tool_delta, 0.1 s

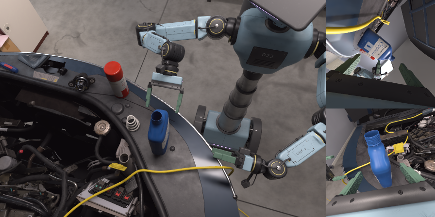R -42 802 418, -21 50 -84, -97 0 24, 104. L 153 869 256, -95 -1 30, -12 -90 -41, 110. Camera 2163, -4 89 46, 100 5 0

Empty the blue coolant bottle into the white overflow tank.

R499499532500500500485 L501500500500500500500
